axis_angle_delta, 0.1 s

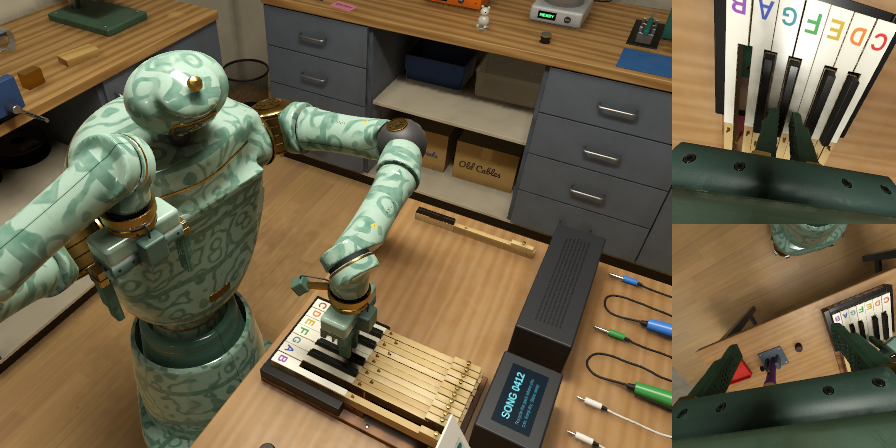R 346 -225 1105, 0 0 -100, 0 100 0, 110. L 522 4 880, 0 0 -100, -18 98 0, 14. Base. Camera 903 -477 1707, -49 57 -66, 77 64 -1

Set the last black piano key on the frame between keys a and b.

right position: -0.1 0.0 0.0; rotation: -0.18 -0.98 0.03 0.1
left position: -0.8 3.6 2.2
base: 0.0 0.0 0.0
